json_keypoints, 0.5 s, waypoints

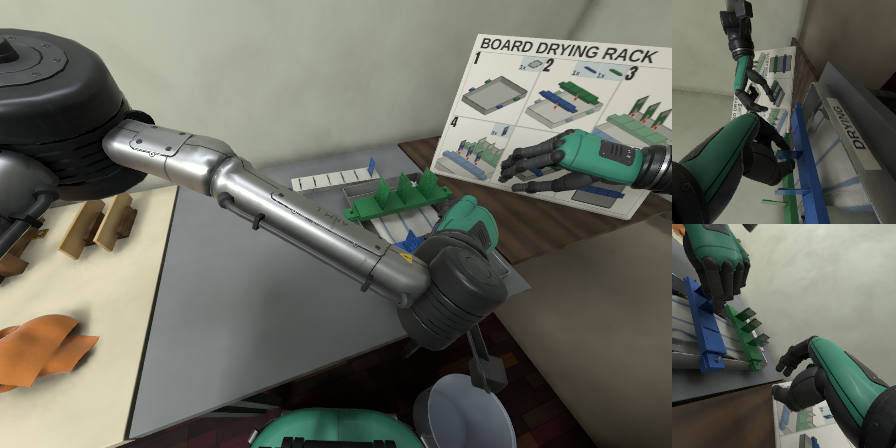R 552 -316 106, 48 39 -79, 29 78 56, 20, tips 15 29 124, 23 64 125, 6 64 125, -10 40 66, -21 39 59. L 449 -161 73, 69 10 -72, -37 90 -23, 4, tips 15 -33 124, 16 -59 125, 6 -44 65, -10 -42 58, -22 -41 53. Base. Head 1 32. Camera 215 2 369, 65 2 -76, 2 -100 -1
{"right": {"points": [494.8, -362.1, 200.4, 546.1, -331.3, 94.5, 557.6, -300.0, 116.8], "thumb": [15.2, 29.1, 124.2], "index": [23.3, 63.8, 125.4], "middle": [6.3, 64.3, 125.2], "ring": [-9.8, 40.0, 66.0], "little": [-21.5, 39.2, 59.4]}, "left": {"points": [366.6, -173.1, 159.2, 444.8, -150.3, 70.2, 453.7, -172.1, 75.7], "thumb": [15.0, -32.6, 123.9], "index": [16.0, -59.2, 125.0], "middle": [6.4, -44.4, 65.4], "ring": [-10.0, -41.5, 58.3], "little": [-21.9, -41.3, 53.0]}, "base": [0.0, 0.0, 0.000], "head": [0.025, 0.565]}

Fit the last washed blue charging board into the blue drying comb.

{"right": {"points": [495.2, -361.5, 200.9, 546.5, -330.7, 95.0, 558.0, -299.4, 117.3], "thumb": [15.1, 29.3, 124.6], "index": [23.3, 64.0, 125.5], "middle": [6.3, 64.5, 125.3], "ring": [-9.9, 40.2, 66.2], "little": [-21.0, 38.9, 58.6]}, "left": {"points": [360.6, -173.3, 175.1, 437.8, -147.9, 85.6, 448.7, -174.8, 92.3], "thumb": [15.0, -29.1, 123.9], "index": [14.7, -64.3, 125.1], "middle": [6.4, -43.6, 74.1], "ring": [-9.9, -39.2, 64.9], "little": [-21.6, -39.5, 59.0]}, "base": [0.1, -0.2, -0.001]}
